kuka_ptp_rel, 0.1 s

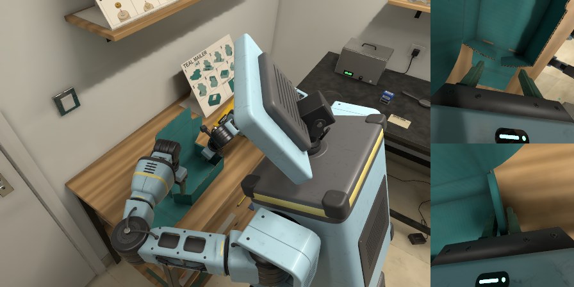R joints 105 33 -102 107 48 -73 81, 541 -138 826, 45 -4 -89, 3 -100 6, 21. L joints 105 30 -83 99 81 -92 -14, 501 114 903, 1 -1 -100, -99 -14 0, 75. Torso joints 420. Base. Camera 1 548 1802, 40 -57 -72, -81 -58 1

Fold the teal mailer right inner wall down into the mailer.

R: PTP_REL {A1 0.08, A2 -0.07, A3 0.02, A4 0.06, A5 0.07, A6 -0.13, A7 0.05}
R: GRIP(13.8)
L: PTP_REL {A1 -0.41, A2 1.83, A3 0.26, A4 1.05, A5 -0.10, A6 0.39, A7 3.19}
